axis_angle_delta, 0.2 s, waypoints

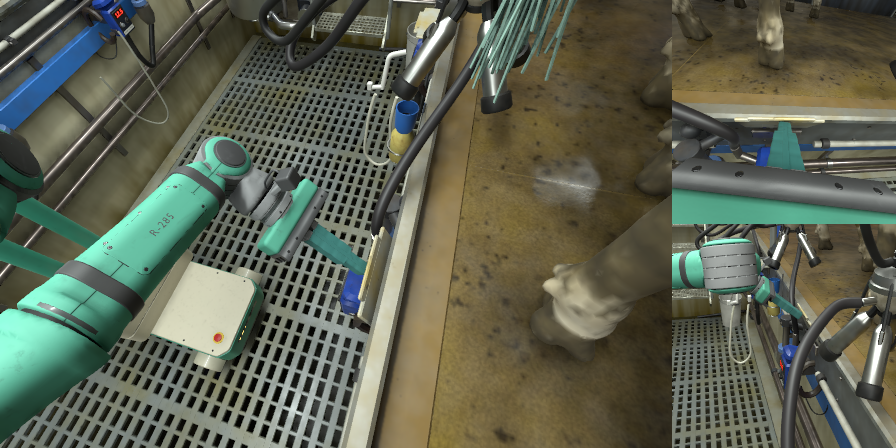R 641 73 1066, 80 -13 -59, -15 -99 0, 0. Camera 691 -105 1571, -20 43 -88, 95 29 -7

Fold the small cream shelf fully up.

position: 1.4 -0.1 0.8
